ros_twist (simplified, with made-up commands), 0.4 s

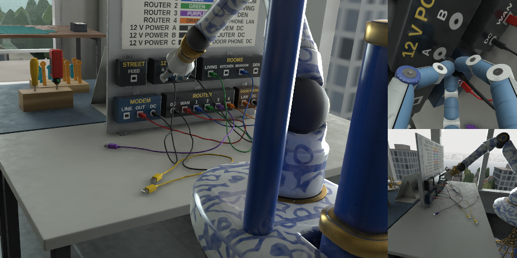R 733 -15 1009, 79 0 -61, -61 -4 -79, 4, tips 0 -6 144, 11 5 146, -12 5 146. Base. Camera -587 553 1315, 84 -43 -32, -43 -90 7

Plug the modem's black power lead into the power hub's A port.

twist: {linear: {x: 0.021, y: 0.002, z: 0.000}, angular: {x: 0.00, y: 0.00, z: 0.00}}
gripper: {position: 0.009}
thumb: {thumb_x: 0.000, thumb_y: 0.000, thumb_z: 0.000}
index: {index_x: 0.000, index_y: 0.000, index_z: 0.000}
middle: {middle_x: 0.000, middle_y: 0.000, middle_z: 0.000}
cmd_vel: {linear: {x: 0.000, y: 0.000}, angular: {z: 0.000}}
